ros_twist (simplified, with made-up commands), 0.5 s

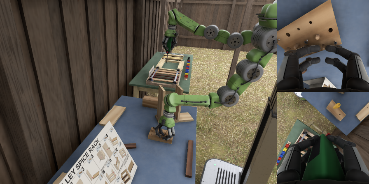R 703 -154 458, 6 2 -100, 61 79 5, 18, tips 19 -16 145, 18 18 145, -18 18 145, -18 -18 145. L 482 424 37, 5 20 -98, -97 26 0, 11, tips 19 13 131, 18 -14 131, -18 -14 131, -18 14 131. Base. Camera 199 1313 790, 42 -80 -43, -88 -48 3

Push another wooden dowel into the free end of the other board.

right_twist: {linear: {x: 0.000, y: 0.000, z: 0.000}, angular: {x: 0.00, y: 0.00, z: 0.00}}
right_gripper: {position: 0.003}
right_thumb: {thumb_x: 0.000, thumb_y: 0.000, thumb_z: 0.000}
right_index: {index_x: 0.000, index_y: 0.000, index_z: 0.000}
right_middle: {middle_x: 0.000, middle_y: 0.000, middle_z: 0.000}
right_ring: {ring_x: 0.000, ring_y: 0.000, ring_z: 0.000}
left_twist: {linear: {x: -0.001, y: 0.000, z: 0.000}, angular: {x: 0.00, y: 0.00, z: 0.00}}
left_gripper: {position: 0.005}
left_thumb: {thumb_x: 0.000, thumb_y: 0.000, thumb_z: 0.000}
left_index: {index_x: 0.000, index_y: 0.003, index_z: -0.001}
left_middle: {middle_x: 0.000, middle_y: 0.013, middle_z: 0.000}
left_ring: {ring_x: 0.000, ring_y: -0.011, ring_z: 0.000}
cmd_vel: {linear: {x: 0.000, y: 0.000}, angular: {z: 0.000}}
